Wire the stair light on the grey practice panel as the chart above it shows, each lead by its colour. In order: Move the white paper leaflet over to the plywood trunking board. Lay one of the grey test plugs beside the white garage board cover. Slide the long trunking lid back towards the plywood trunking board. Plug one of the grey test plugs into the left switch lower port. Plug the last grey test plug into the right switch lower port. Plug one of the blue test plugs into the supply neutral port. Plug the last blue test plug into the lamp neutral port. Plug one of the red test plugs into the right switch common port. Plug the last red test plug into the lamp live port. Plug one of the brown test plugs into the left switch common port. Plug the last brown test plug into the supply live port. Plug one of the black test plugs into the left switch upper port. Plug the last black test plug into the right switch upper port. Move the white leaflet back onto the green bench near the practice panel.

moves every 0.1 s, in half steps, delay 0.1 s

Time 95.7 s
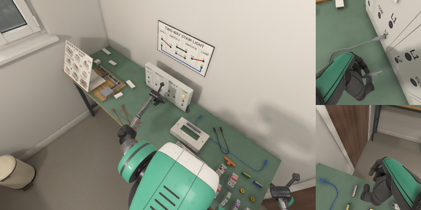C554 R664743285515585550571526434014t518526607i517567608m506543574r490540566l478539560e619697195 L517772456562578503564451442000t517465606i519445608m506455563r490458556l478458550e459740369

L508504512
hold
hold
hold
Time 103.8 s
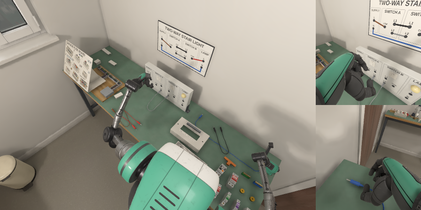C554 R687775327530590533574500433014t518526607i517567608m506543574r490540566l478539560e627720249 L498701443562575523520513403014t517474607i517433608m506457574r490460566l478461560e437732362

hold
hold
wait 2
L502500501
hold
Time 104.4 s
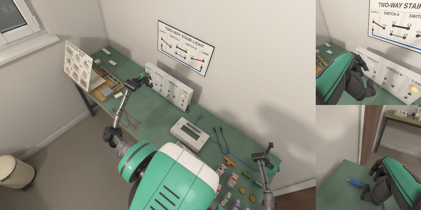C554 R688775327530590533574500432014t518526607i517567608m506543574r490540566l478539560e627720249 L498700442562575522519513403014t517474607i517433608m506457574r490460566l478461560e437732363

hold
hold
R508510512
R516520522
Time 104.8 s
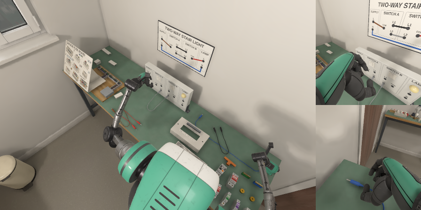C554 R688776328530590533574500432014t518526607i517567608m506543574r490540566l478539560e627721250 L498700443562575522519513403014t517474607i517433608m506457574r490460566l478461560e437732363

R518532528498500501500
R518538526
R512538520
R506532509
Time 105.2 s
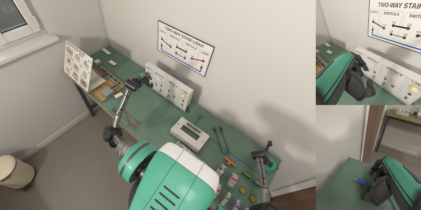C554 R691782333529590532574500432014t518526607i517567608m506543574r490540566l478539560e624722258 L498700443562575522519513403014t517474607i517433608m506457574r490460566l478461560e437732363

R502524501
R500516500
hold
R500502500500502500500
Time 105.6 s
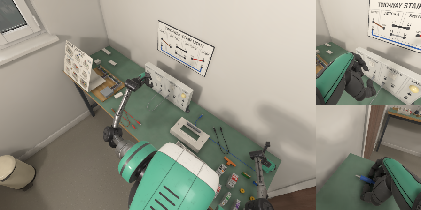C554 R692788334529590532574500432014t518526607i517567608m506543574r490540566l478539560e622725261 L498700443562575522519513403014t517474607i517433608m506457574r490460566l478461560e437732363

hold
R500498500t499500500
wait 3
R500498500
hold
hold
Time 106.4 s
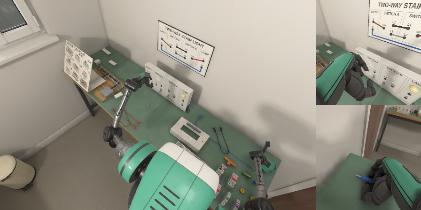C554 R692788334530590531573500432014t517526606i517567608m506543574r490540566l478539560e622725262 L498700443562575522519513403014t517474607i517433608m506457574r490460566l478461560e437732363

hold
R500502500
R500504500
R500506500
hold
R500500500
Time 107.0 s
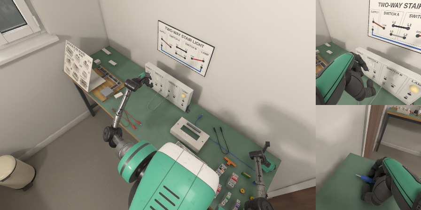C554 R692788334530590532573500432014t517527606i517567608m506543574r490540566l478539560e622725262 L498700443562575522519513403014t517474607i517433608m506457574r490460566l478461560e437732363

hold
hold
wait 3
Rt500504500i500496500
Rt500505500i500495500
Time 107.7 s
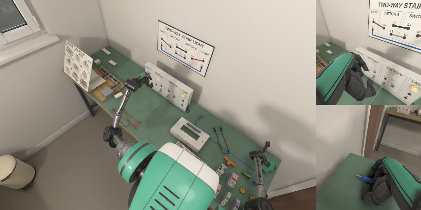C554 R692788334530590532573500432013t517527606i517567608m506543574r490540566l478539560e622725262 L498700443562575522519513403014t517474607i517433608m506457574r490460566l478461560e437732363

Ri500495500
Ri500495500
Ri500495500
Rt500502500i500495500
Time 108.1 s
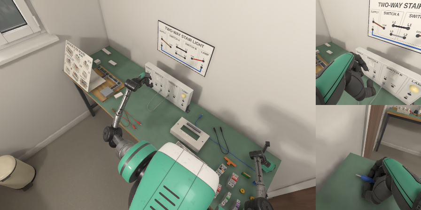C554 R692788334530590532573500432006t517531606i518562608m507543574r490540566l478539560e622725262 L498700443562575522519513403014t517474607i517433608m506457574r490460566l478461560e437732363

Rt500503500i500495500
Rt500504500i501495500
Rt500499500i500499500
R500500500t501503498i501496497m500500499r500500499l501500499
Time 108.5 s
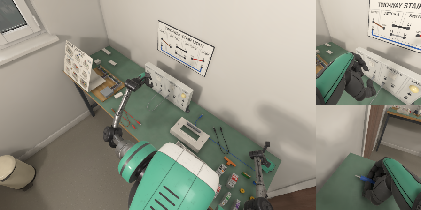C554 R692788334530590531573500432001t517534607i519557609m507543574r490540566l478539560e622725262 L498700443562575522519513403014t517474607i517433608m506457574r490460566l478461560e437732363

Rt501508496i501492495m500500497r500500497l501500497
Rt501507496i501494496
R500498500t500503498i500497498m500500497r500500497l501500497
R500492500m500500497r500500497
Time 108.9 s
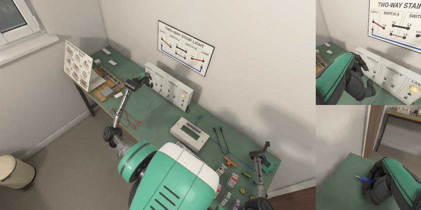C554 R692788334530590531573500432000t518534606i519556607m507543571r490540563l479539557e622725262 L498700443562575522519513403014t517474607i517433608m506457574r490460566l478461560e437732363

R500486500i501497498m500500497l500500498
R499476498t500502499m500500497r500500497l500500498
R499468498
R500464500t500503499i501494498m500500497r500501497l500501498
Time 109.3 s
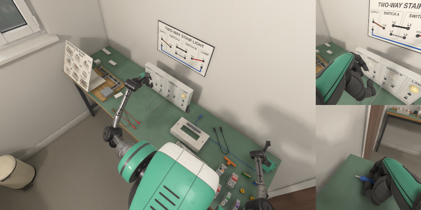C554 R692784334530590531573500432000t518535606i519557607m507543567r491540560l479539554e623723260 L498700443562575522519513403014t517474607i517433608m506457574r490460566l478461560e437732363

R500468500
R499482498
R500494500t500504498m500501498r499501499l500501498
hold
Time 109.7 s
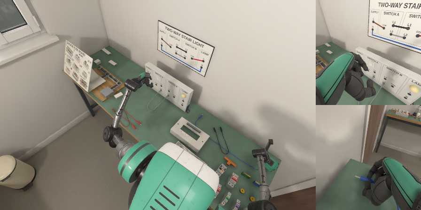C554 R692779334530590532573500432000t518534606i519556608m507543565r491541558l479540553e624722259 L498700443562575522519513403014t517474607i517433608m506457574r490460566l478461560e437732363

hold
R498476499502498499500m500501499r500501499l500501499
R495448497501496498500
R492424492503492497500
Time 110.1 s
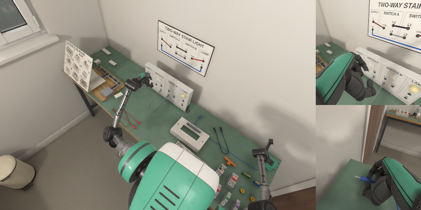C554 R692776334530590532574500432001t517534606i519556608m507545563r490542556l478542551e625721257 L498700443562575522519513403014t517474607i517433608m506457574r490460566l478461560e437732363

R487410489505486496500e523468446
R479404485507480496500t501505498r500501500e523464434
R472402481509476495500t501506497i501494496
R465402478511474495500t501507497i501493496
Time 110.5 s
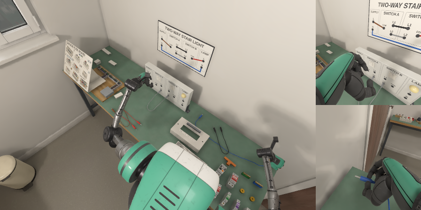C554 R688757332528587540581500441001t518534606i519556608m507545562r490543556l478542551e630714244 L498700443562575522519513403014t517474607i517433608m506457574r490460566l478461560e437732363

R461404478511472495500t501508496i501492495
R458408476512470497500t501509495i501491495
R454410475512470497500t501511494i502490494
R450412476514470496500t501510495e494466425
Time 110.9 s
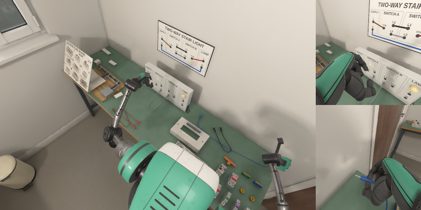C554 R680736327522582552591501459001t518535606i519555608m507545562r490543556l478542551e631709228 L498700443562575522519513403014t517474607i517433608m506457574r490460566l478461560e437732363

R448416477514468498500t501511495i502489494e490464426
R446418477515468500500
R442420478515468500500
R438420479516468500500
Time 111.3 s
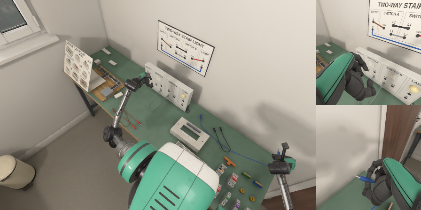C554 R668718323511576564598503480001t517534606i523555608m507545562r490543556l478542550e628702213 L498700443562575522519513403014t517474607i517433608m506457574r490460566l478461560e437732363

R435422480515466500500
R433424483515468502500
R432426485516468504500
R429428490514468505500t503512494
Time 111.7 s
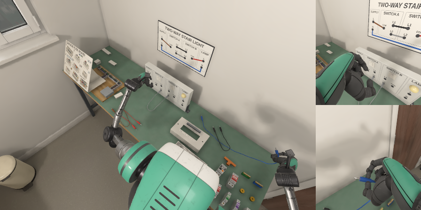C554 R654701319495569573600503503000t517534607i523554608m507545562r490543556l478542550e623697202 L498700443562575522519513403014t517474607i517433608m506457574r490460566l478461560e437732363

R428428493513470503500
R424430496513472503500
R421434501512474505500
R425440506510478506500
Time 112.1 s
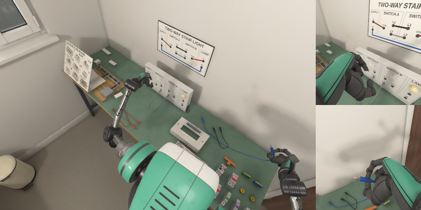C554 R639688318480562576597504522000t517535607i523555608m507545562r490543556l478542550e621694198 L498700443562575522519513403014t517474607i517433608m506457574r490460566l478461560e437732363

R432450510507482504500t504512493
R447462510505486503500
R461472509503490503500t504511494i498491494
R479484506502494501500t503507496i497494496r499500499
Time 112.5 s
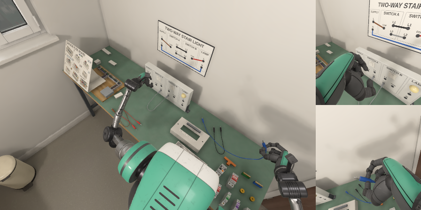C554 R623676320468557575593505536000t518534607i523555608m507545562r490543556l478542550e623694202 L498700443562575522519513403014t517474607i517433608m506457574r490460566l478461560e437732363

Rt502506497i496495497
R500500500i498495497
Ri500495498
hold
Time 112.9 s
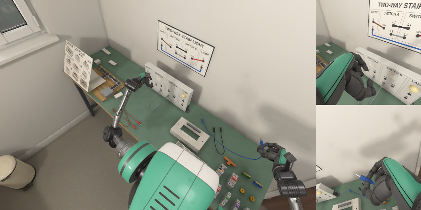C554 R622675321466556575592505538001t519534606i519555608m507545562r489543556l478542550e624694203 L498700443562575522519513403014t517474607i517433608m506457574r490460566l478461560e437732363

hold
hold
hold
hold
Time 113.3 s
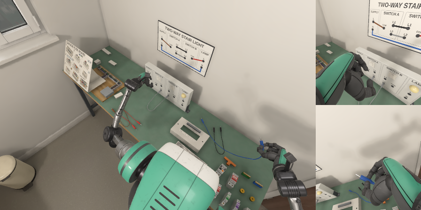C554 R622675321466556575592505538001t519534606i518556609m507545562r489543555l478542550e624694203 L498700443562575522519513403014t517474607i517433608m506457574r490460566l478461560e437732363

hold
hold
hold
hold
